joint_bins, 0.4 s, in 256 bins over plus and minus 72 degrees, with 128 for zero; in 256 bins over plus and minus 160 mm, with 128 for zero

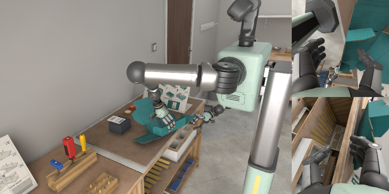R joints 33 63 -115 84 43 29 56, 374 -266 814, 52 76 -38, 22 30 93, 50, tips 0 -35 145, 23 33 147, 0 33 147, -23 33 147. L joints 94 25 -120 103 -51 11 -27, 436 54 956, -20 -23 -95, 95 -27 -13, 85, tips 0 54 145, 23 -49 147, 0 -49 147, -23 -49 147. Torso joints 869. Base. Camera -132 1039 1654, 54 -74 -40, -82 -58 -3

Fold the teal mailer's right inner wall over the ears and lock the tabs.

128 128 128 128 128 128 128 100 128 128 128 128 128 128 128 128 128 128 128 128 126 105 127 119 116 122 142 162 128 126 127 128 128 128 128 128 128 128 128 128 128 128 128 128
